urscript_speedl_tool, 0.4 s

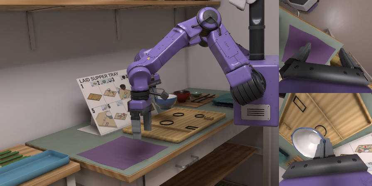R 50 367 1628, 19 98 7, -92 21 -33, 7. L -14 381 1180, 0 100 0, -37 0 -93, 94. Base. Camera 1304, -1 20 98, 100 7 0

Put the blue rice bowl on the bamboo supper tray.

speedl(in_tool([-0.001, 0.008, 0.048, 0.00, 0.00, 0.00]), a=5) # right
rq_move(255) # right
speedl(in_tool([0.000, 0.000, 0.000, 0.00, 0.00, 0.00]), a=5) # left
rq_move(0) # left
set_base([0.000, 0.000, 0.000])
